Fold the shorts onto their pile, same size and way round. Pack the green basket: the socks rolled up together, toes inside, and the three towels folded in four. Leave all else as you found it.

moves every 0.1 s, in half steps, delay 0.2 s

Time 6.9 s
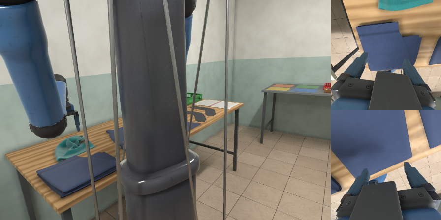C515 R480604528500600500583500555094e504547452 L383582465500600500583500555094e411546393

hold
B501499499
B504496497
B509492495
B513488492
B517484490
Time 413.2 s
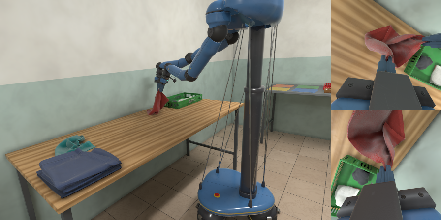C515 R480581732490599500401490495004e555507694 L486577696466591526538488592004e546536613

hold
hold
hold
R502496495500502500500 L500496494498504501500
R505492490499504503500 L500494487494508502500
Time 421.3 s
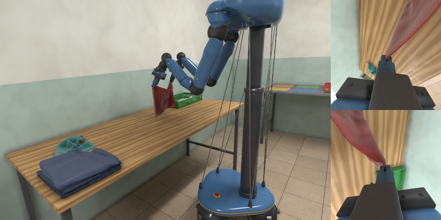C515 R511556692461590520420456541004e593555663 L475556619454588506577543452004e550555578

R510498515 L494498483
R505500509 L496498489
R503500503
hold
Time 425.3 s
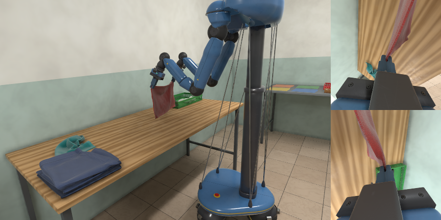C515 R514556696461590520420456541004e595555664 L473556614455589509577544454004e550556576

hold
hold
hold
hold
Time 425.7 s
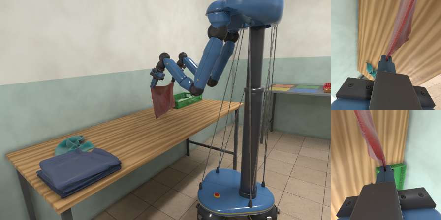C515 R514556696461590520420456541004e595555664 L473556614455589509577544454004e550556576

hold
hold
R500506500 L500504500502500499500
R499516503 L500510500501500497500
R497526503 L498516501500500496500
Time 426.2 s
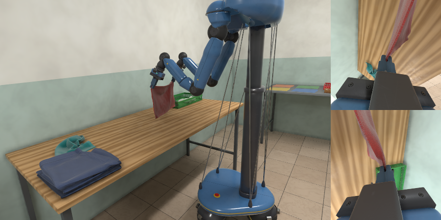C515 R514556696461590520420456541004e595555664 L473556614455589509577544454004e550556576

R494532502499502498500 L494522502502500495500
R491534505497502497500 L489526504502500495500
R486536507496500495500 L485528506500500496500
R480534510498500494500 L480526510500500494500
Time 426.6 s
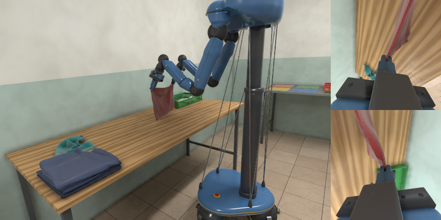C515 R513564696463591519420458542004e597556664 L472561615459590510579541454004e550556575

R475530514498500494500 L475526514497500493500
R470526516495500493500 L470526516495498493500
R466524519495500493500 L466526517495498493500
R466524519495502493500 L466524519497500493500
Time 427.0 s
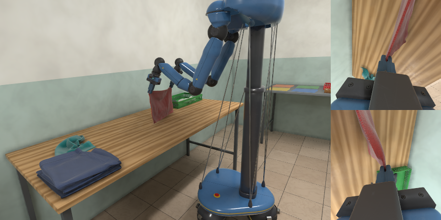C515 R508571699467593516417463543004e593554666 L466567618463593508581536454004e546554577

R468524516498502494500 L466522519498500494500
R468522516498500494500 L468522516496500495500
R468522516495500493500 L468522516496500495500
R468520516496500495500 L468522516498498494500
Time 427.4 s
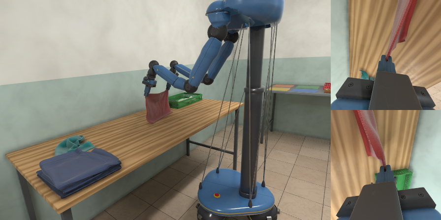C515 R500576703472595514416469544004e586551669 L458573622468595505583531454004e540550581

R468522516498500494500 L468522516498498494500
R468524516498500494500 L468524516498500494500
R470526516 L468526516499500496500
R471528515497500497500 L470528516499500496500
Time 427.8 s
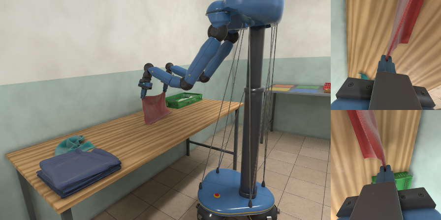C515 R493581706476596512414473544004e580547671 L452577625472596503585526454004e535547583

R473528514 L470528516
R473528514499500498500 L470528516499500498500
R475530514499500498500 L473530514
R479532512 L479532512
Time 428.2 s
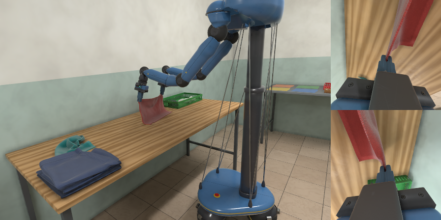C515 R486588710478597510414476545004e573541675 L444585629475597502585523453004e527540587

R482534509 L484534508
R488532507503500503500 L491532505501500504500
R493528503505500507500 L496528501503500507500
R498520501 L498520501
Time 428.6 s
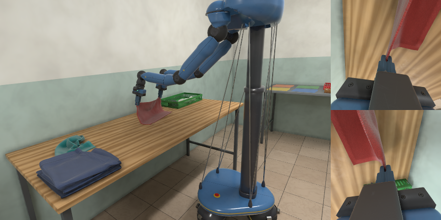C515 R482596713478597511414475544004e569537676 L440593631474597502585524453004e524537589

R500512500501502504500 L500512500501500504500
R498504501 L500504500501500504500
R498502501500500500500
hold
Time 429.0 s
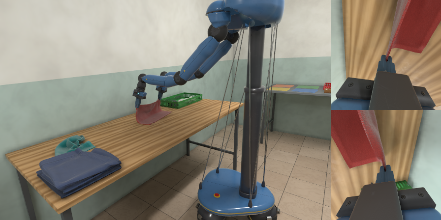C515 R481599713475596513415472545004e570538676 L440596631471596504584527454004e526539588

hold
R502498499
hold
hold
R505502496501500502500 L506502498503500501500
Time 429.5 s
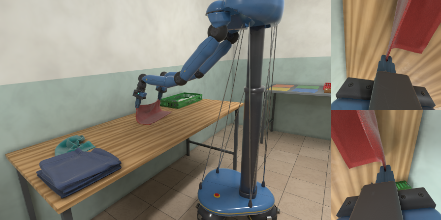C515 R481599713475596512415472544004e570538676 L440596631471596504584528454004e526539588

R512504493502500506500 L511506496504502505500
R520506490506500511500 L520508490504502511500
R526508488507500514500 L525510486507502514500
R529512485508500516500 L529514485508502516500
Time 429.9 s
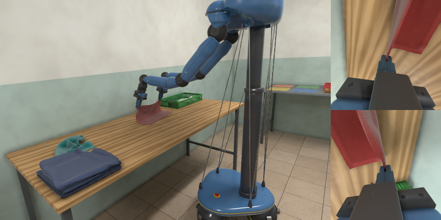C515 R483600712472595514416469544004e572540675 L441597631468595506583531454004e528541587

R530516483509500518500 L530518484509502518500
R530520483509500518500 L530524484509502518500
R529522485511500517500 L530526483509502518500
R527524486511502519500 L528528483509502518500
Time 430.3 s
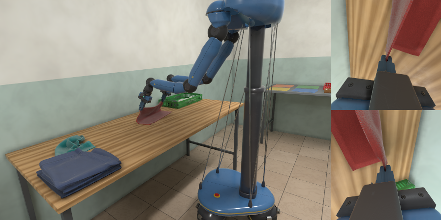C515 R490604708460589520421455541004e588552668 L449601627455588513577546455004e543553578

R527526486510500520500 L527530486511502517500
R527528486509500518500 L527530486510502515500
R527528486509500518500 L524532485508502516500
R523530487509500518500 L520534486507502519500
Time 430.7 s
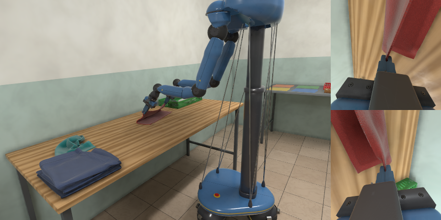C515 R496610705448581527428442538004e601558662 L455608623444581520569558458004e556558571

R522532490509500518500 L521536488507502519500
R520532490509500518500 L522538490508502516500
R518534491508500516500 L517536489511500513500
R513530495507500512500 L514532491512500510500
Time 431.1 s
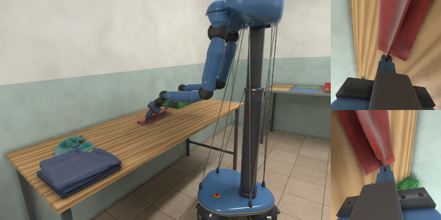C515 R501617702438572531436430533004e612561658 L459616621435571525560569460004e565561565

R507522495506500511500 L511528494512502508500
R505516496505500509500 L506518498510502505500
R504510499 L504512499507500502500
R502506499
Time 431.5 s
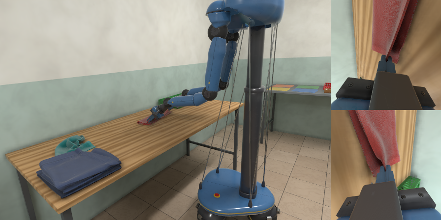C515 R503622701432565535442424530004e615561657 L462622619431565531556576466004e569562562

R500500500501500502500
hold
hold
R498500501500500500510 L496498501500500500505
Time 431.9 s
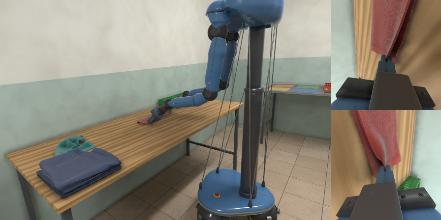C515 R503623701432564535443423530004e616561657 L462623619430564532556576467004e569562562

R496498501500500500518 L494498502500500500519
R497494503 L496496501
R499492503501500502518 L500492500500500500516
R511484494 L511484496
R523474487 L522476492
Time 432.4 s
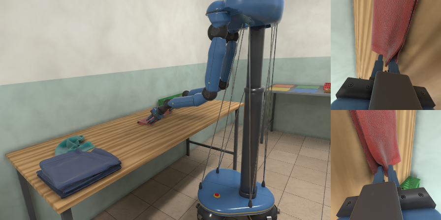C515 R502622702432564535443423530026e615561657 L461622620430564532556576467027e569562562

R530468484 L529470487
R528464483500502500505 L532466482
R515464484496508500500 L523466481
R501466485492512496503 L513468482501500497503
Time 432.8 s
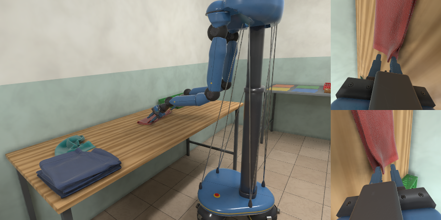C515 R507616699432564535443423530031e623562654 L466617617430564532556576467027e576562559

R491466482488518496500 L506470481500500494500
R488466479484524497504 L503470480500500494505
R485468476482528496500 L501470480500500494500
R483468472482530496503 L501470478499500492507
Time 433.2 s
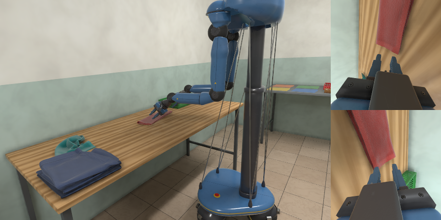C515 R508609695437568537446427542038e621562654 L469609613432566532558575467027e579562556

R481468473482530496500 L501470478499500492500
R481472473479530495504 L499470481500500494500
R479478473481530494500 L498472484500500494500
R479482473483528496500 L499474485500498494500
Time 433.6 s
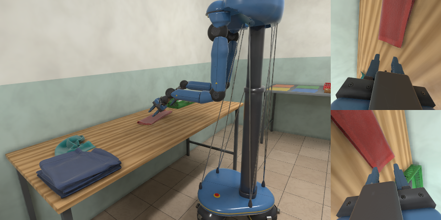C515 R504602690446574540454434560041e615561655 L469603609436570532561572467034e579562556

R478482476483524496500 L499474485
R481484477483522496505 L502474489499500498504
R482484479484522497500 L504476488499500496500
R479486478484522497503 L502476489500500496500
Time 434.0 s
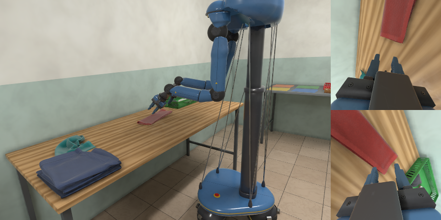C515 R499598684459582539469447579050e601558655 L469597605438572531564569467034e579562557

R477486479486524497500 L500476489
R478486481486524497500 L500476489499500496500
R477486479484522497500 L500476489
R475486479484522497505 L500478489499500496500
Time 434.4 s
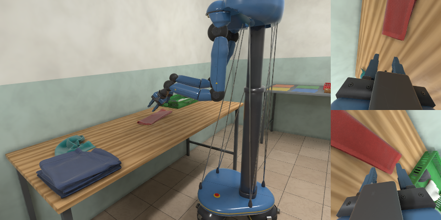C515 R495595679467587537481456588053e594556654 L470592603440574532566568467038e579562557

R475488479483524496500 L503478490
R475488479483524496500 L503478490499500498504
R473488478484524497500 L501480491499500496500
R473490478484524497505 L501480491
